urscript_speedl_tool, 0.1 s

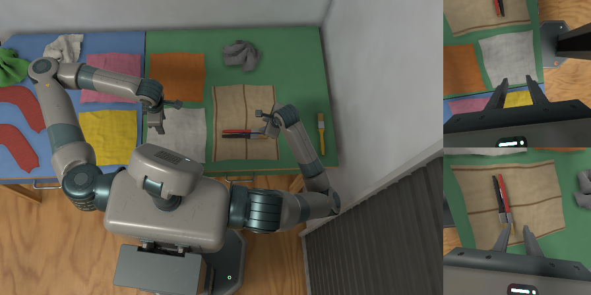R 185 1466 626, -19 94 28, 34 -20 92, 34. L -217 1344 574, 0 100 0, 0 0 -100, 50. Base. Camera 2357, 1 94 34, 100 -1 0

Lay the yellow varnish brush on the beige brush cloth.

speedl(in_tool([-0.102, 0.065, -0.019, -0.19, 0.01, 0.59]), a=5) # right
rq_move(188) # right
speedl(in_tool([0.000, 0.000, 0.000, 0.00, 0.00, 0.00]), a=5) # left
rq_move(155) # left
set_base([0.000, 0.000, 0.00])
